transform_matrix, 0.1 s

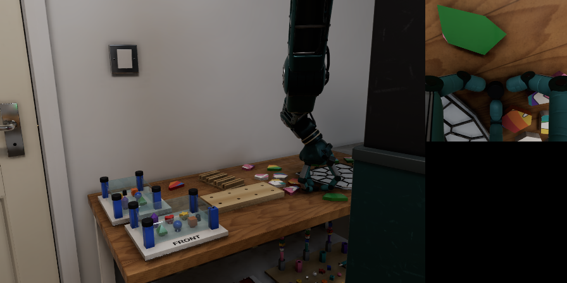R 286 -325 1, 0 0 -100, 87 50 0, 33, tips 0 -25 136, 21 12 136, -21 12 136. Base. Camera -283 516 381, 77 -60 -22, -62 -78 -3
matrix: -0.502 0.865 0.004 0.286 0.865 0.502 -0.001 -0.325 -0.003 0.003 -1.000 0.001; gripper: 0.033; thumb: 0.000 -0.025 0.136; index: 0.021 0.012 0.136; middle: -0.021 0.012 0.136
base: 0.000 0.000 0.000

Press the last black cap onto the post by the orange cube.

matrix: -0.502 0.865 0.004 0.287 0.865 0.502 -0.001 -0.325 -0.003 0.003 -1.000 0.001; gripper: 0.023; thumb: 0.000 -0.019 0.136; index: 0.017 0.010 0.136; middle: -0.017 0.010 0.136
